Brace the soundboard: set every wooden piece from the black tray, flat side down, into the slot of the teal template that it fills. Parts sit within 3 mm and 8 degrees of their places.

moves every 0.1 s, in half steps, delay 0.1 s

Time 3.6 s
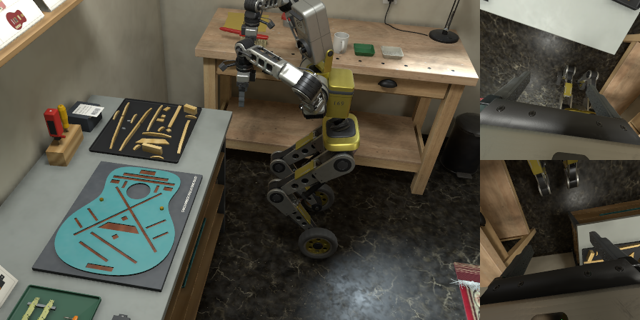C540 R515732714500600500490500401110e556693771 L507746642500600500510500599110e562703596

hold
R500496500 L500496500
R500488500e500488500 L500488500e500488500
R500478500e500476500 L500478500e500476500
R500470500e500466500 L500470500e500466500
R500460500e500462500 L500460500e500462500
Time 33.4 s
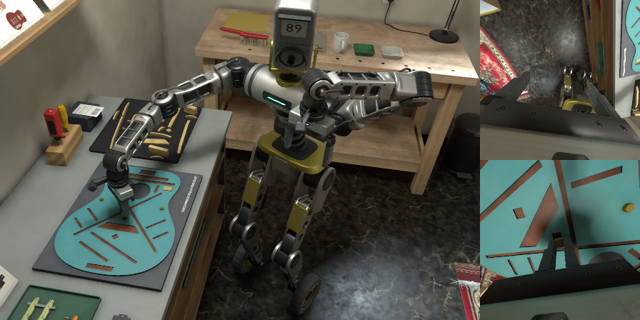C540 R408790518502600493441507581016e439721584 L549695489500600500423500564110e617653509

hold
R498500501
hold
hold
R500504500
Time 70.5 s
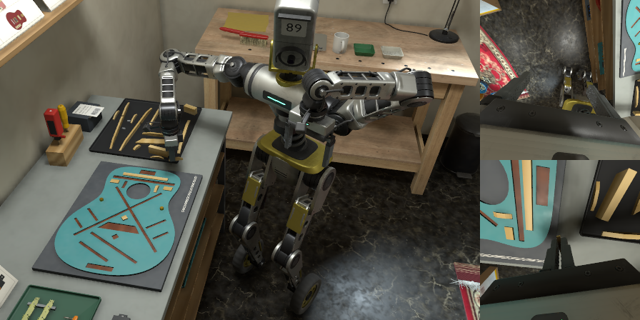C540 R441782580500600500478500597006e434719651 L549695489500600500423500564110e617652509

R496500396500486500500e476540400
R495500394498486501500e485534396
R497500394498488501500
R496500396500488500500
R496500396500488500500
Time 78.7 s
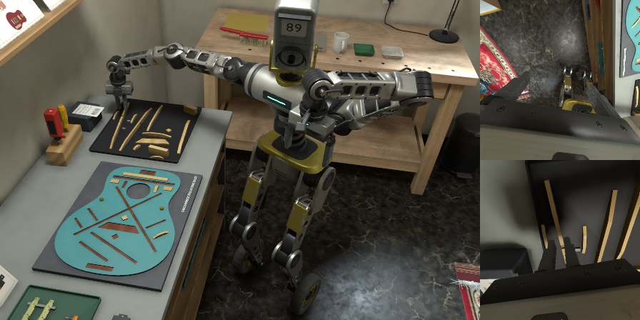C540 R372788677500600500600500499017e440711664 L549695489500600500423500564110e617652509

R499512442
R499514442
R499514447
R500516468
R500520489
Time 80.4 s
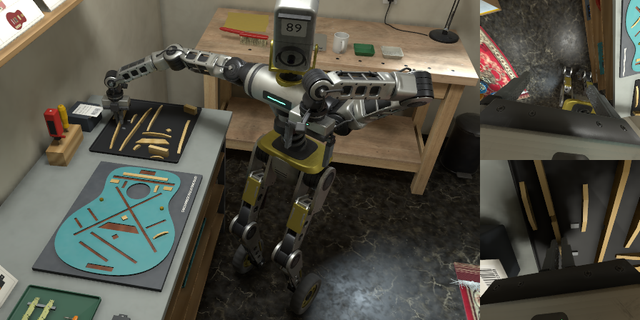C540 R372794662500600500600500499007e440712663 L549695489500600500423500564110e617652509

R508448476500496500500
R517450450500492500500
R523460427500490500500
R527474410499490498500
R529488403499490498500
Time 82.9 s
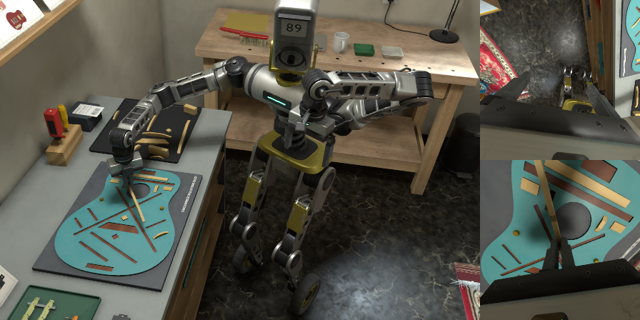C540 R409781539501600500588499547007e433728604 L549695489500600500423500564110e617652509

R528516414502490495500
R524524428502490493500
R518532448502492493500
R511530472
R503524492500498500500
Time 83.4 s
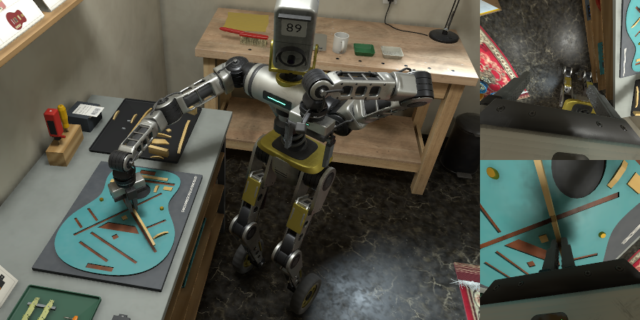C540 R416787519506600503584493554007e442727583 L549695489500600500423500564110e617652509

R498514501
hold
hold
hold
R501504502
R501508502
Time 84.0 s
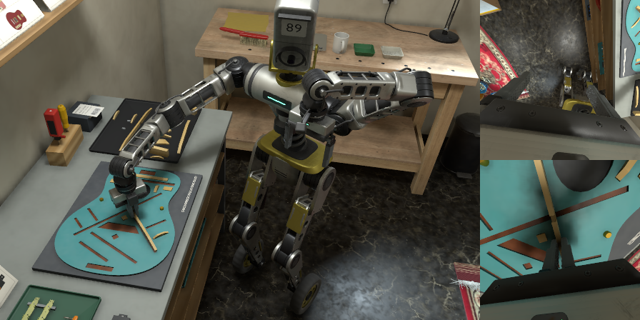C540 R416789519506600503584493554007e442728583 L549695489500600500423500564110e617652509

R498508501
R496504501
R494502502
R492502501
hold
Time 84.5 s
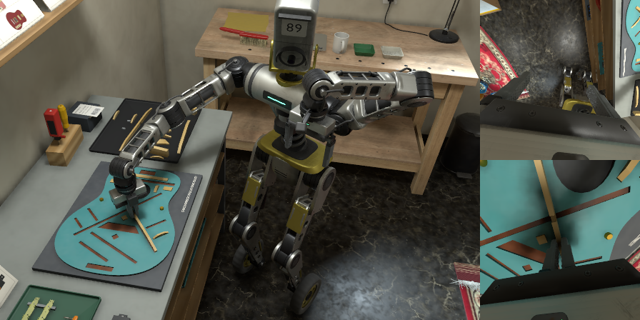C540 R415790520506600503584493554007e443728583 L549695489500600500423500564110e617652509

R496502500501500502500
R497504499497500508500
R500506500494500513500
R500506500495500509500
hold
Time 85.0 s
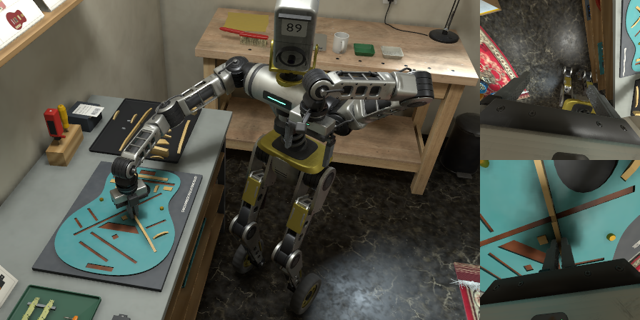C540 R415791519500600500584499554007e441730586 L549695489500600500423500564110e617652509

hold
R498502501501500502510
R500502500501500502507
R500500500
hold
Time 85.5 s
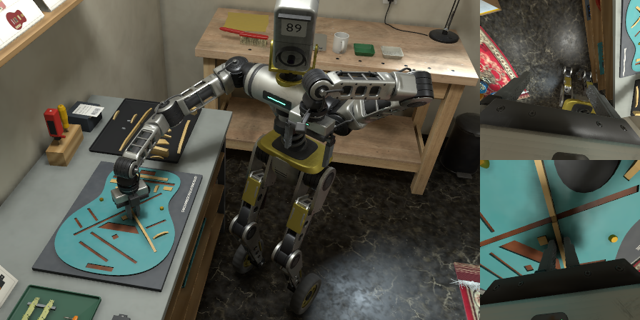C540 R415792519500600500584500554014e441730586 L549695489500600500423500564110e617652509

hold
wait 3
R500486500
R500472504
R493468526500504500500
R489470554500510500500
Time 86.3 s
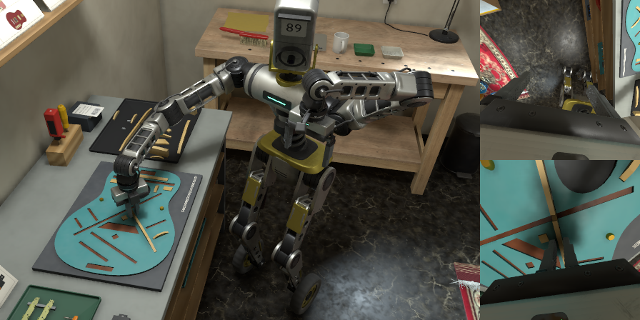C540 R415787520500600500584500554014e439728590 L549695489500600500423500564110e617652509

R484478579499512498500
R482486597499514498500
R481492604500514500500
R480498607502514499500
R478500608502514499500
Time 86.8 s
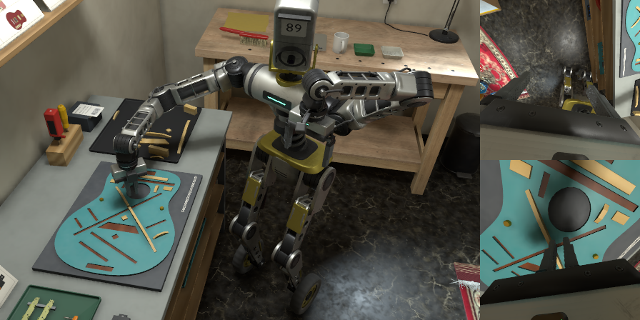C540 R410783545499600500590501543014e431728617 L549695489500600500423500564110e617652509

R480502607501514497500
R480502607499514498500
R480500607500514500500
R478500608502512499500
R479500605502512499500
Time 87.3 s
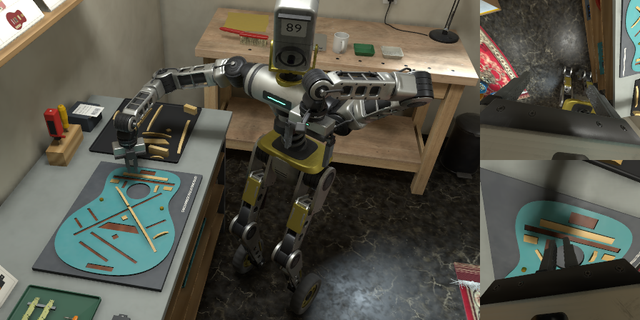C540 R404783575499600500595501530014e432723644 L549695489500600500423500564110e617652509

R479500605500514500500
R480500607500514500500
R480500607499514498500
R480500607499514498500
R478500608500514500500
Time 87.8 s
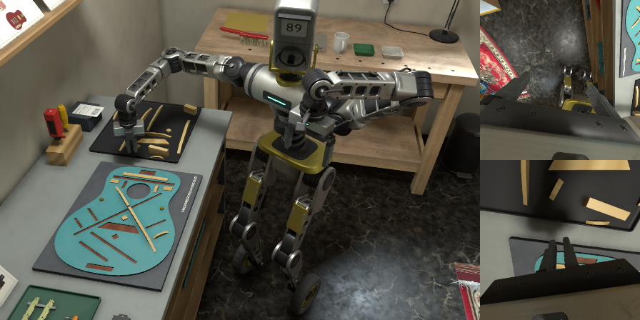C540 R399783604500600500598500518014e439710664 L549695489500600500423500564110e617652509

R477500606500514500500
R480500607502514499500
R480500607502514499500
R480500607500514500500e525470525
R478500608500514500500
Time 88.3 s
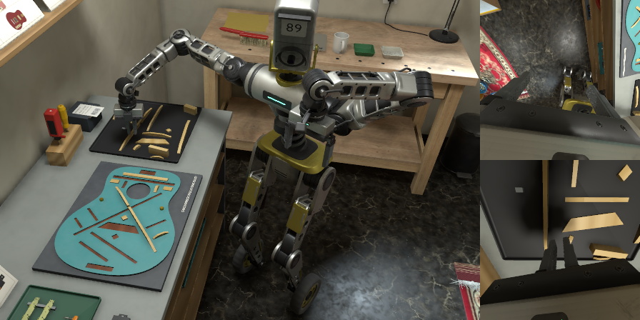C540 R393783634500600500600500504014e447698673 L549695489500600500423500564110e617653509

R477500606500512500500
R479500605500512500500
R480504602500514500500
R481512595503514501500
R486518579503512501500
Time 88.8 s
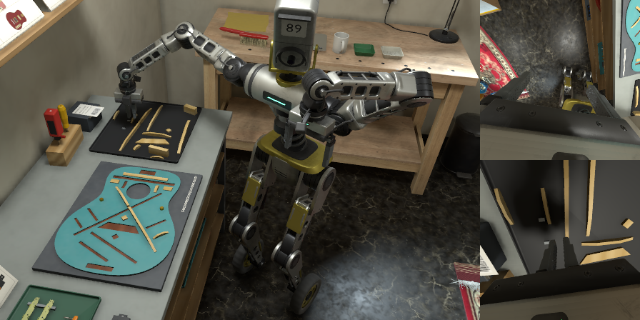C540 R387784663500600500600500491014e449695675 L549695489500600500423500564110e617653509

R490520557500508500500
R495514530500504500500
hold
R500500500
hold
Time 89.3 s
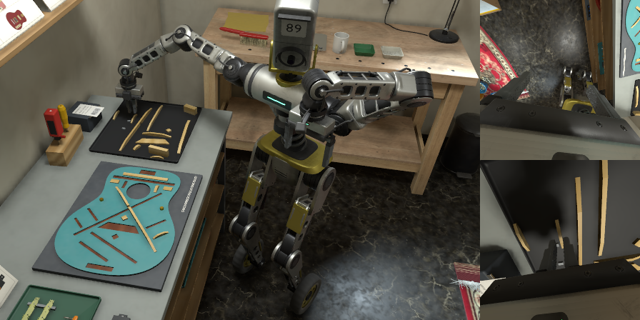C540 R385787673500600500599500486014e448698674 L549695489500600500423500564110e617653509

R500502500
R500520500500502500500
R501536502
R500536500
R500524500
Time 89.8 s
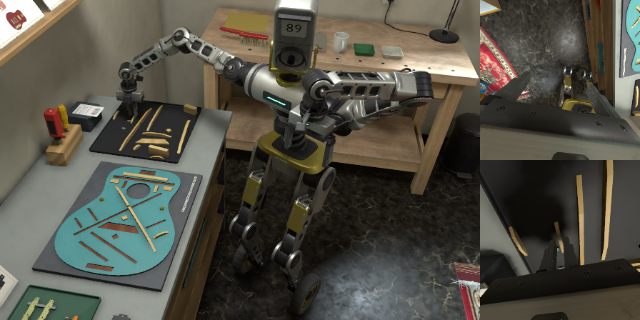C540 R385793673500600500599500485014e447700673 L549695489500600500423500564110e617653509

R500516500
R500508500
R500504500
hold
hold
R500500500500500500486
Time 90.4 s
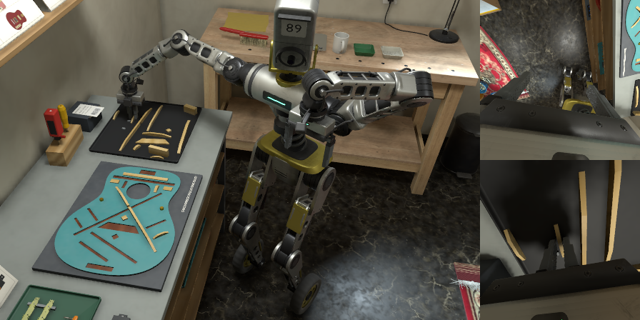C540 R385795673500600500599500485014e446702672 L549695489500600500423500564110e617653509

hold
hold
hold
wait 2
R500480500
R502458495500498500500
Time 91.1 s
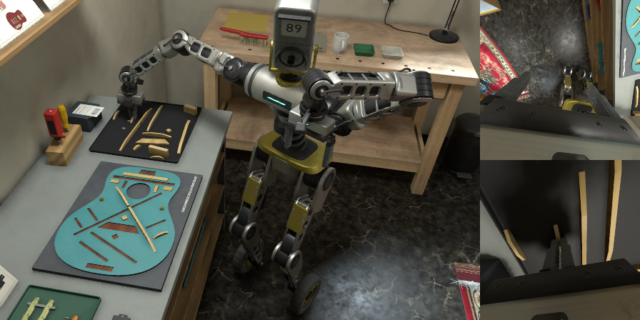C540 R385795673500600500599500485006e446701672 L549695489500600500423500564110e617653509

R508448476500488500500
R514450454500476500500
R521462434500468500500e517480515
R526474419500466500500
R526488413500464500500
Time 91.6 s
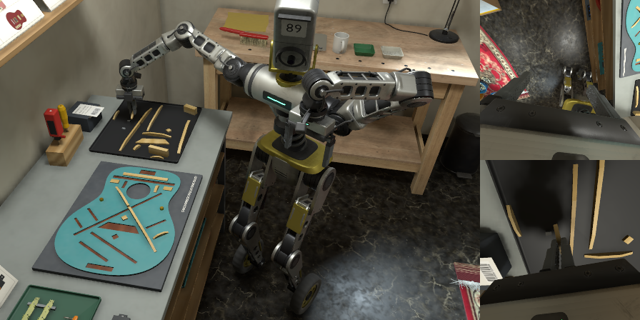C540 R389783662500600500600500505006e451694676 L549695489500600500423500564110e617652509

R527496410499464498500
R528500407499464498500
R529502409500464500500
R529502409500464500500
R529500409499464498500
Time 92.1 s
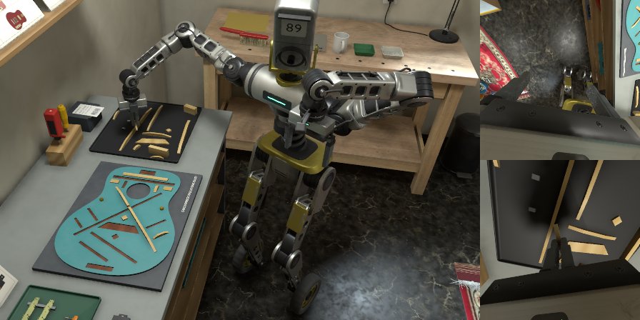C540 R396782637500600501592500539006e449696674 L549695489500600500423500564110e617652509

R526500408497464499500
R526500408498466501500
R529500409500466500500
R529500409500464500500
R527500410500464500500
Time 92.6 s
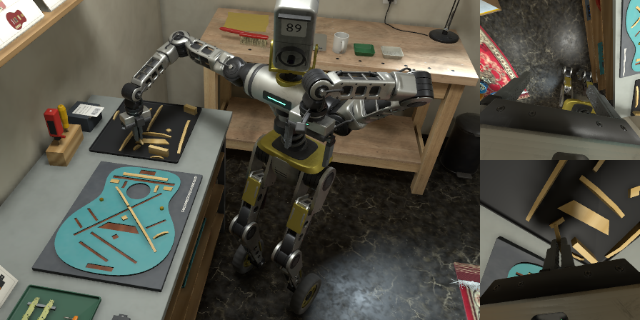C540 R404782611500600500574500567006e442706667 L549695489500600500423500564110e617652509

R527500410500464500500
R528500407500464500500
R528502407500464500500
R529502409500464500500e475538437
R527500410498464501500e478532433
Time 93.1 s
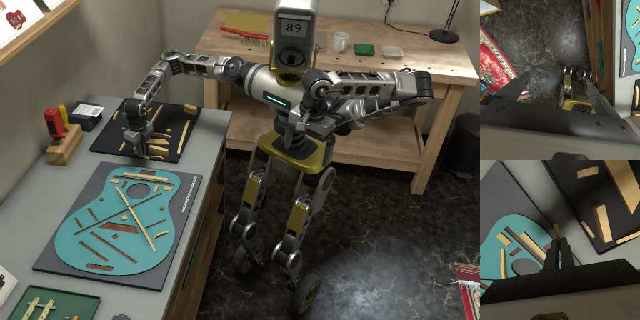C540 R412782586500600500546500589006e434719652 L549695489500600500423500564110e617652509

R527498410498466501500
R529500409500466500500
R529500409500464500500
R527500410500464500500
R527502410500464500500
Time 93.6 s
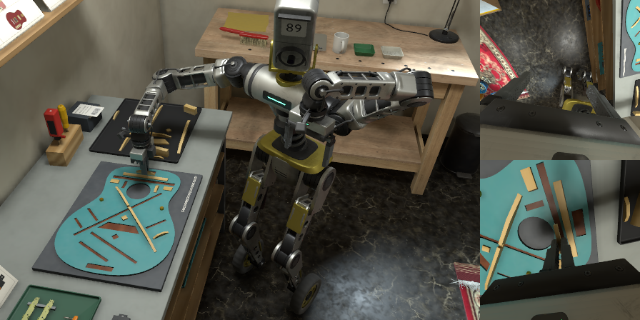C540 R420782561500600500513500599006e431728629 L549695489500600500423500564110e617652509

R529502409498464501500
R529500409498464501500
R527500410500464500500
R529498409500466500500
R529500409498466501500
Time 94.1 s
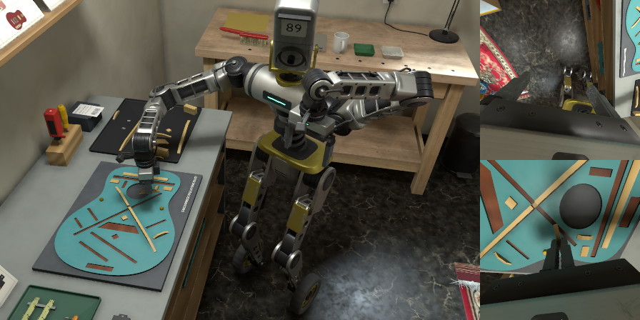C540 R427782535500600500479500598006e434730605 L549695489500600500423500564110e617652509

R526506413494464500500
R525514417491466499500
R521522432491470499500
R514528449491476499500
R509530473493486498500
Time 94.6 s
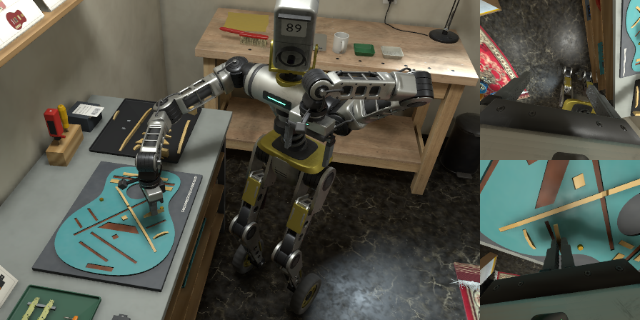C540 R434785514501600495449505586006e441731587 L549695489500600500423500564110e617652509

R503530492
R500520500
hold
hold
hold
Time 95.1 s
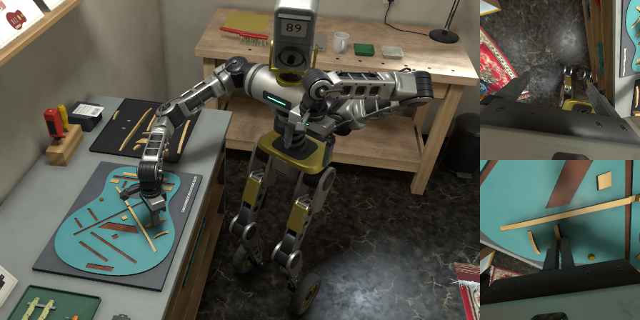C540 R435790511502600493446507584006e442732587 L549695489500600500423500564110e617652509

R498504501
R498508501
R501506504
R503504507
R501504508
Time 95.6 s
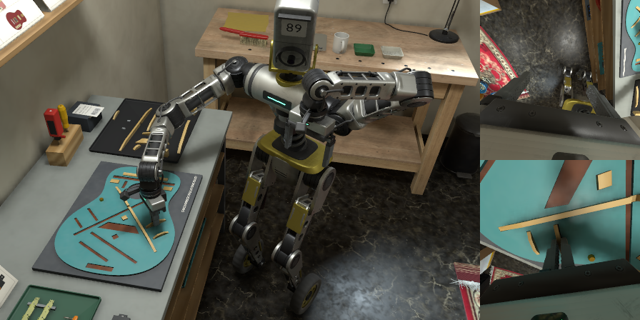C540 R435791512502600493446507584006e441733588 L549695489500600500423500564110e617652509

R500504504502500499500
R501504502509500501500
R500506500515500505500
R499504498510500505500
hold
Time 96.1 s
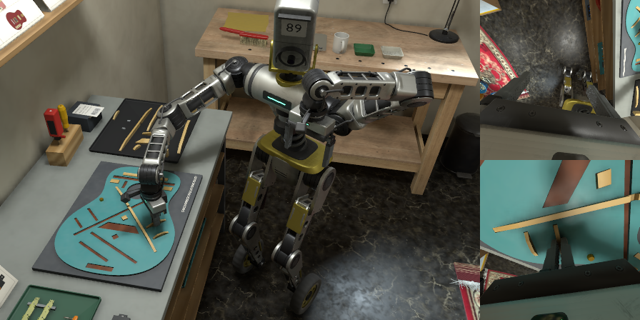C540 R435792512500600500446500584006e443732584 L549695489500600500423500564110e617652509

R500500500
hold
R500500500500500500510
R500500500500500500507
hold
hold
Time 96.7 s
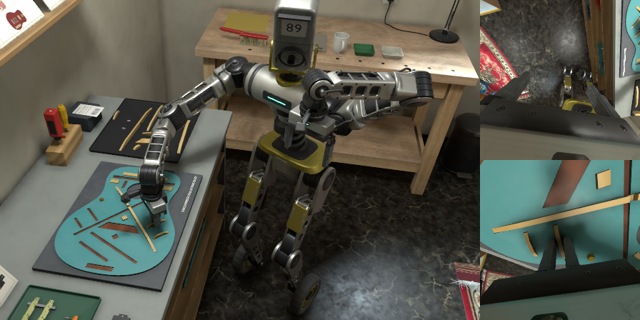C540 R435792512500600500446500584013e443732584 L549695489500600500423500564110e617652509

hold
hold
R500484500
R500468504
R502462527500506500500
R505466556500512500518
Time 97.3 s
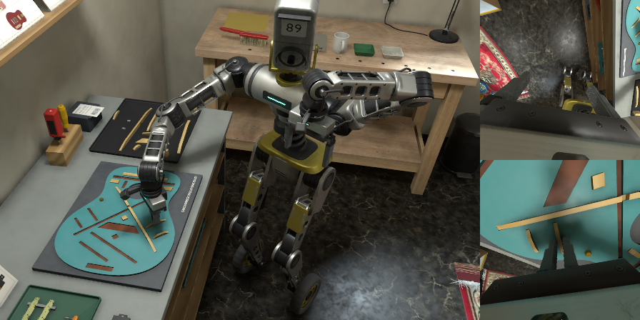C540 R435787515500600499448500585013e441730587 L549695488500600500423500564110e617652509

R504476582502516499500
R506486598502518499500
R507494607500518500500
R507498611502518499500
R507502611501518497500
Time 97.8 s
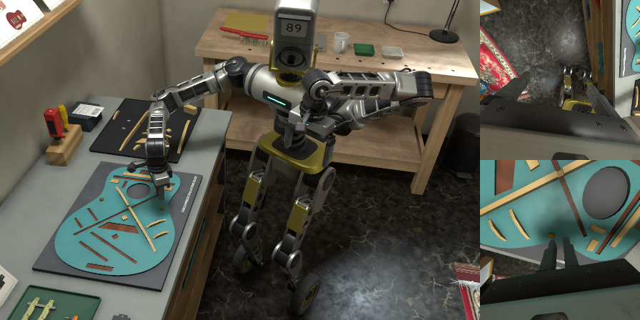C540 R437783541499600500462500593031e432731613 L549695489500600500423500564110e617652509

R509502610501518497500
R509502610502518499500
R507500611502518499500
R507500611502518499500
R508500609499518498500
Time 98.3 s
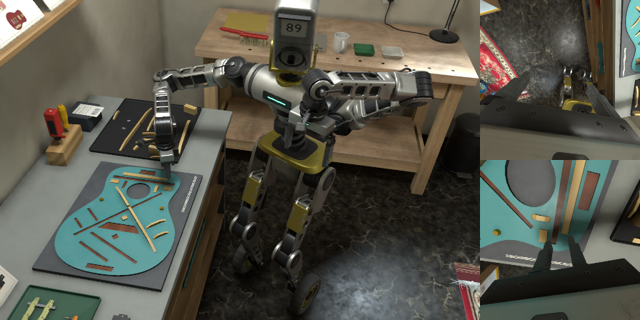C540 R439783572499600500479500598031e433725644 L549695489500600500423500564110e617652509

R506502609499518498500
R498502610502518499500
R483500605502518499500
R469500602500518500500
R468500605500518500500
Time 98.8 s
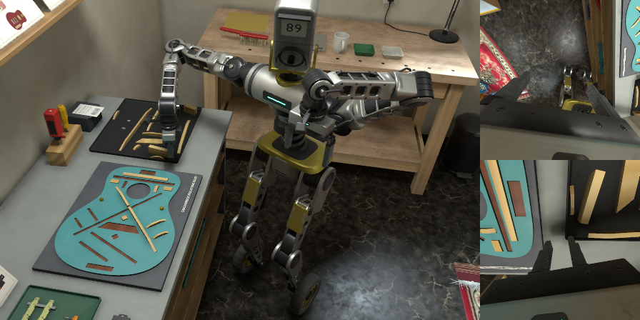C540 R436783601500600500496500600031e443703669 L549695489500600500423500564110e617652509

R475500606502518499500
R487500608502518499500e563426546
R496500611500518500500
R506498609500518500500
R516500607502518499500
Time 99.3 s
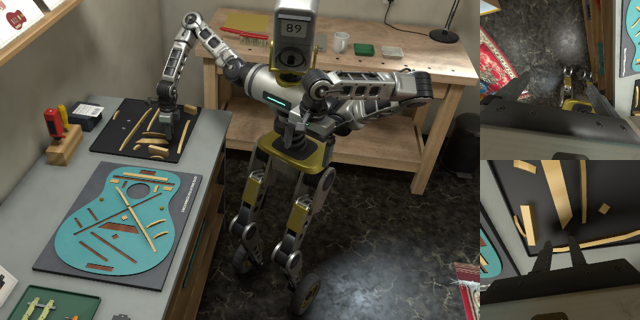C540 R433783632500600500514500599031e461682680 L549695489500600500423500564110e617653509

R526500604500516500500
R534500603500518500500e566454515
R544500601500518500500e565462513
R547500598502518499500e564468509
R536500602502518499500e559478509
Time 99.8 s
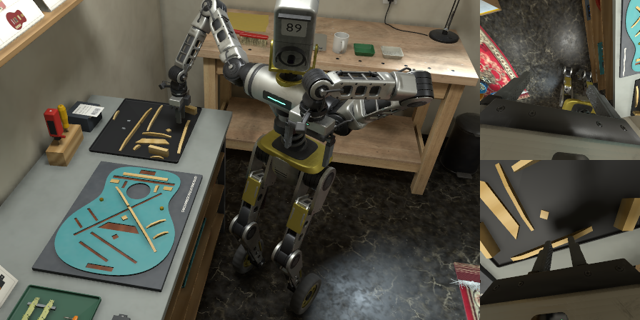C540 R444783660500600500530500595031e479670684 L549695489500600500423500564110e617652509

R520500606500518500500e555494513
R510504603500516500500e545508517
R507512596502516499500
R505518580502514499500e506514509
R504520559500512500500e493512505
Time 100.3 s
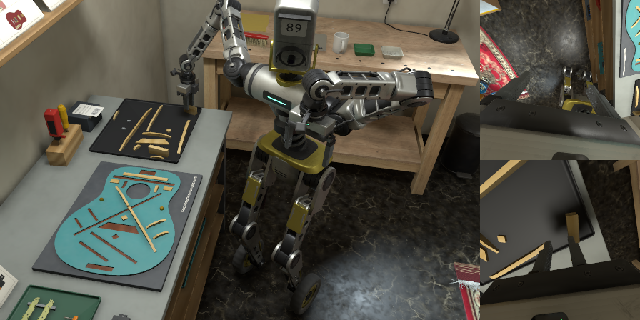C540 R447785686500600500545500589031e489672688 L549695489500600500423500564110e617652509

R502512532500508500500
hold
hold
R500500500
R498504501
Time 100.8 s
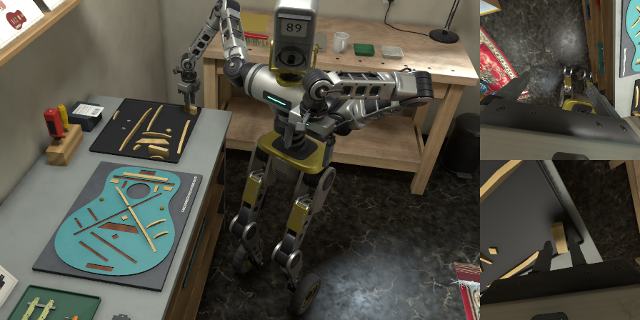C540 R447787690500600500548500588031e489673688 L549695489500600500423500564110e617652509

R500516500
R500526500
R500528500
R500524500
R500516500
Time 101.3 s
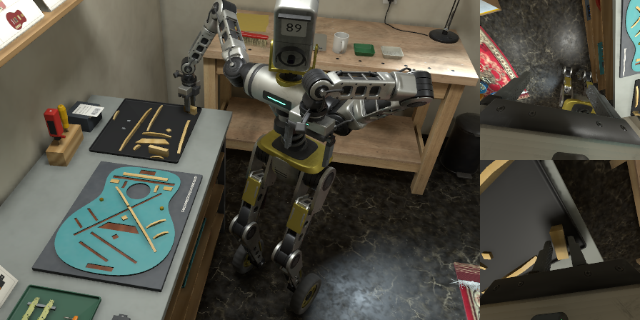C540 R447793690500600500548500588031e485676689 L549695489500600500423500564110e617652509

R500508500
hold
hold
R500500500500500500469
hold
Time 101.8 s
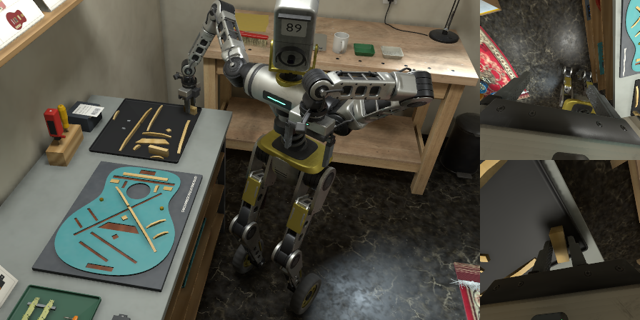C540 R447794691500600500548500588030e484677689 L549695489500600500423500564110e617652509

hold
hold
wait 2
R500486500
R499468496
R494452474500498500500
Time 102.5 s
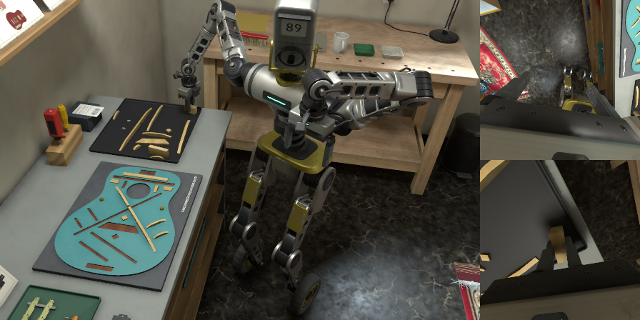C540 R447791690500600500548500588021e486674688 L549695489500600500423500564110e617652509

R486444448500494500500e507460480
R479454424500492500500e489464477
R475470409499492498500e469474476
R474486401499492498500e454486475
R473496399500492500500e446496478
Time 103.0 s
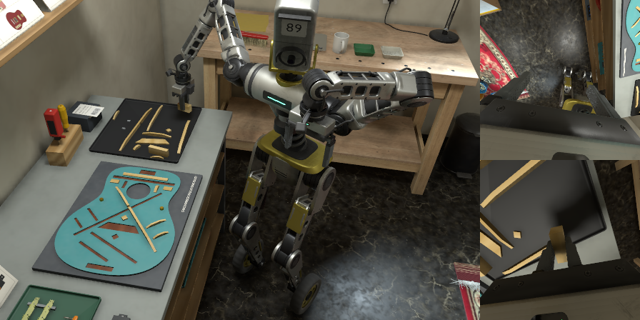C540 R442780669500600500542499591021e480666682 L549695489500600500423500564110e617653509

R473500397498492501500e445506481
R473500397498492501500e444516483
R473500399500492500500e445526487
R473500399500492500500
R473502397498492501500
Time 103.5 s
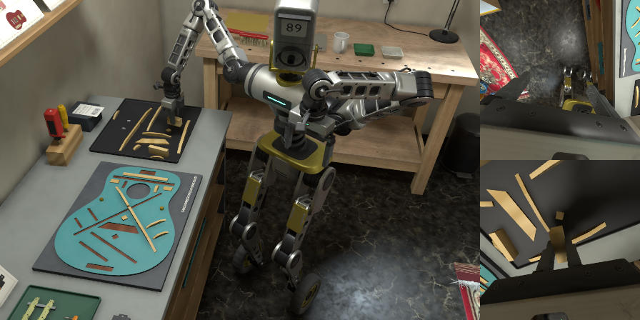C540 R434780641500600501535499594021e464671677 L549695489500600500423500564110e617652509

R473502399498492501500
R471500400500492500500
R471500398500490500500
R473500397500490500500
R473500399500492500500
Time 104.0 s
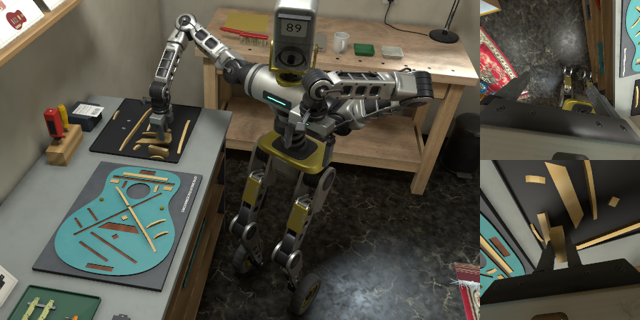C540 R426780612500600501526499596021e448691672 L549695489500600500423500564110e617652509

R471500400498492501500
R471502400499492503500
R475510403504492499500
R478520410507492497500e469604409
R482532427507492497500
